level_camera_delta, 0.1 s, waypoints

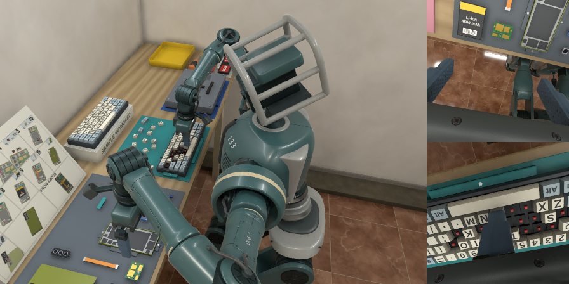R -65 841 1011, 0 100 0, -22 0 -97, 0. L -149 683 495, 0 100 0, 22 0 98, 110. Base. Camera 887, 3 64 77, 100 -4 0

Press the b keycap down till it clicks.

R500511500501499500500 B500500500
